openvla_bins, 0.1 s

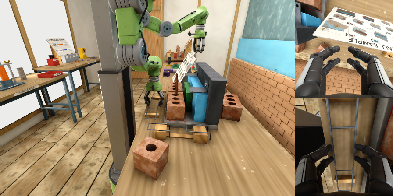R 45 33 923, 3 91 40, 99 4 -16, 57, tips 18 -36 146, 18 37 147, -18 36 147, -18 -36 147. L 394 -367 1106, 3 92 40, -6 -40 92, 19, tips 18 17 146, 18 -17 147, -18 -17 147, -18 17 146. Base. Camera 1167, -3 -92 -40

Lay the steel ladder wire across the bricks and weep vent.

128 127 127 128 128 128 84 128 128 128 128 128 128 128 128 128 128 128 128 128 128 128 128 128 128 38 128 128 128 128 128 128 128 128 128 128 128 128 128 128 128
